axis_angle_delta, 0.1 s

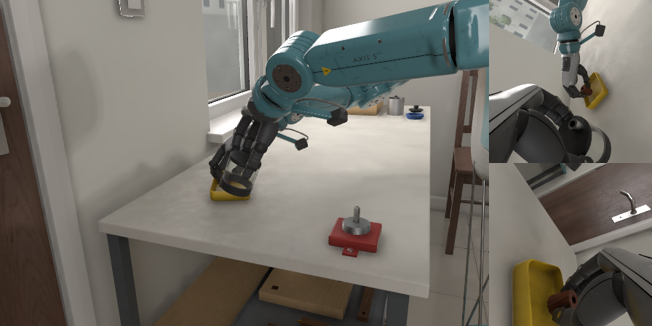R 711 -116 39, 44 -18 -88, 73 64 23, 16, tips 15 29 124, 20 61 125, 4 58 125. L 663 104 143, 36 -9 -93, -18 97 -16, 49, tips 15 -14 124, 21 -79 125, 4 -78 126. Base. Camera 659 758 350, 1 -95 -30, -100 1 -4

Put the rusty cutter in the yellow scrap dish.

right position: 0.0 0.0 -1.0; rotation: 0.13 -0.84 0.52 0.1; gripper: 0.1; thumb: 0.1 1.9 -0.6; index: 0.0 -1.3 -0.5; middle: 0.0 -0.5 -0.3
left position: 0.0 0.0 0.1; gripper: 3.4; thumb: 0.2 -2.8 -0.6; index: -0.1 2.0 -0.4; middle: 0.0 1.1 -0.3
base: 0.0 0.0 0.0
